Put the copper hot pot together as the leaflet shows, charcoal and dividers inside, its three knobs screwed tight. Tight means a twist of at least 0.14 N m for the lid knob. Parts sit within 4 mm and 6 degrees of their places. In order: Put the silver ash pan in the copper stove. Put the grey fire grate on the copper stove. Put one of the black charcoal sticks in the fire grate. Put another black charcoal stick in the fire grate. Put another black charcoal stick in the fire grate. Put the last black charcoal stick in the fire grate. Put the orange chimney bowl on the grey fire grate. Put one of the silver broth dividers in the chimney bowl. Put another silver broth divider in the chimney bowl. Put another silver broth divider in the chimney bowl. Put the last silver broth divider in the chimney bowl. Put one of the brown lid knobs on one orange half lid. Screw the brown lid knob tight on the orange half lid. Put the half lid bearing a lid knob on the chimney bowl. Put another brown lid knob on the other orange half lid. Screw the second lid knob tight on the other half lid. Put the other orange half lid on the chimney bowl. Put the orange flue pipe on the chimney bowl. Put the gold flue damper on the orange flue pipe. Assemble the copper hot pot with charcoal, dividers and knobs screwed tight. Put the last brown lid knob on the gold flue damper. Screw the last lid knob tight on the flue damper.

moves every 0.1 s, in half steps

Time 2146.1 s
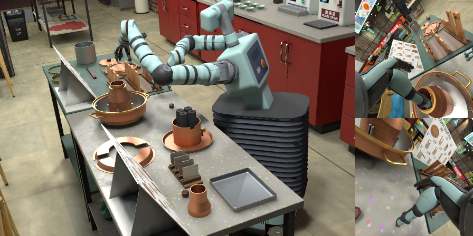C526 R463715783500600500405500532081t513489603i518589604m504590605e506672848 L424661748501600501565500424081t513511603i518411604m503410606e474656679

B489510500
B480520499
B475524499
B477521500
B487512500
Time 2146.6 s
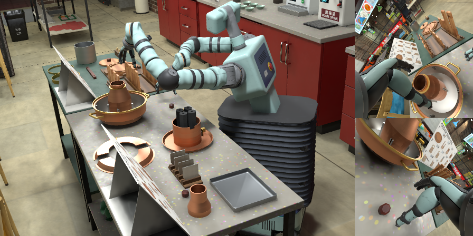C526 R470714768500600501405499532081t513489603i518589604m504590605e512672836 L431660733500600501564501424081t513511603i518411604m503410606e479656667

hold
hold
hold
hold
hold
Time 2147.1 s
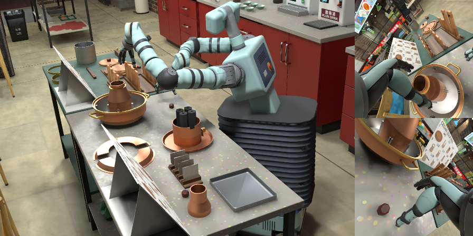C526 R469715771500600500405500532081t513489603i518589604m504590605e512672835 L430661735501600500564500423081t513511603i518411604m503410606e479656666

hold
hold
hold
hold
hold
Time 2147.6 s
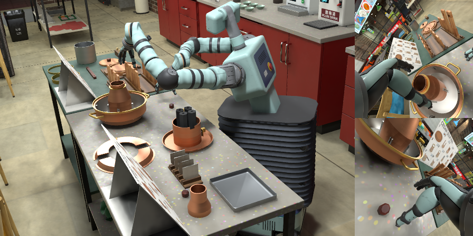C526 R470715770500600500405500532081t513489603i518589604m504590605e512672835 L430661735501600500564500423081t513511603i518411604m503410606e479656666

hold
hold
B501499500
B509492500
B519483499
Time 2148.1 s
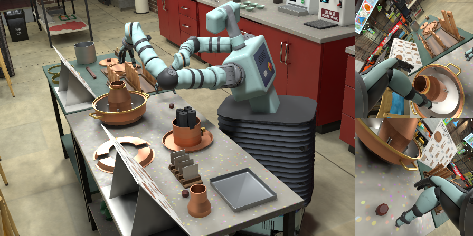C526 R469714772500600501405500532081t513489603i518589604m504590605e511672837 L429660736500600501564501424081t513511603i518411604m503410606e478656668

B525478499
B523479499
B513488499
hold
hold
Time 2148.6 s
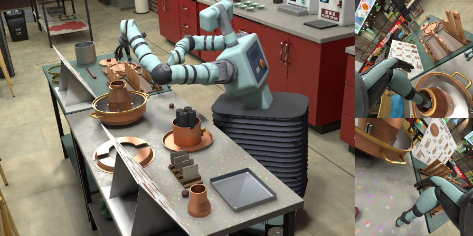C526 R463715784500600499406501533081t513489603i518589604m504590605e506672848 L424661750501600500564499423081t513511603i518411604m503410606e473656679

hold
hold
hold
hold
hold
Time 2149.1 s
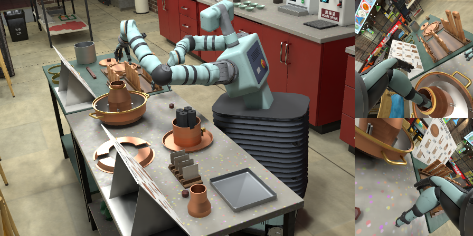C526 R464715783500600500406500533081t513489603i518589604m504590605e507673848 L424661748501600500564500423081t513511603i518411604m503410606e473656679

hold
hold
hold
hold
hold
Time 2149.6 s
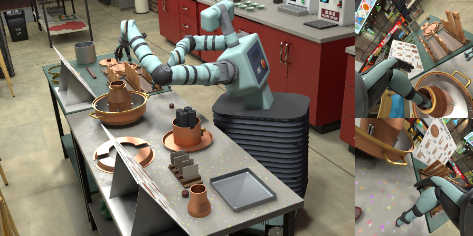C526 R464715783500600500406500533081t513489603i518589604m504590605e507672848 L424661748501600500564500423081t513511603i518411604m503410606e473656679

hold
hold
hold
hold
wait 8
B497502500
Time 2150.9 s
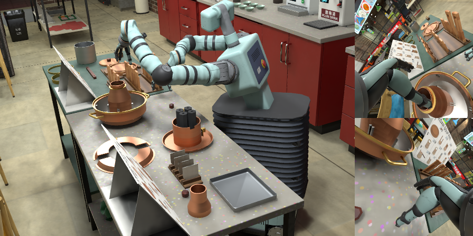C526 R464715783500600500406500533081t513489603i518589604m504590605e507672848 L424661748501600500564500423081t513511603i518411604m503410606e473656679

B489509501
B480518502
B475522502
B479518501
hold
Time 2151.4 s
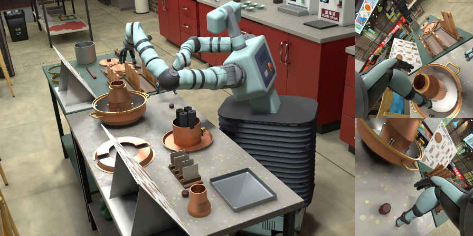C526 R471714768500600501405499532081t513489603i518589604m504590605e512672836 L431660732500600502565501424081t513511603i518411604m503410606e480656667

hold
hold
hold
hold
hold
